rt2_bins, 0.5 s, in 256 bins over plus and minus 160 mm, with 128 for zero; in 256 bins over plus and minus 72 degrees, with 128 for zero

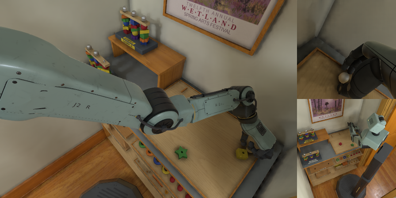R 480 -567 34, -4 -7 -100, -43 -90 8, 37, tips 19 28 149, 31 84 150, 9 84 150, -13 48 80. Base. Camera 55 -283 678, 59 25 -76, 39 -92 0

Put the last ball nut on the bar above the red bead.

0 128 128 123 128 128 128 179 129 129 129 128 126 128 127 126 128 128 128 128 128 128 128
